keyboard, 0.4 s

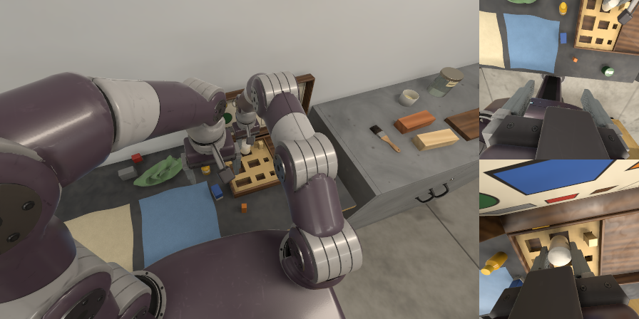R 23 755 560, 0 100 0, 95 0 32, 42. L -61 478 269, 0 100 0, 97 0 25, 94. Base. Head -14 57. Camera 834, 0 84 54, 100 0 0

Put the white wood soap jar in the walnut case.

R> f1 x4
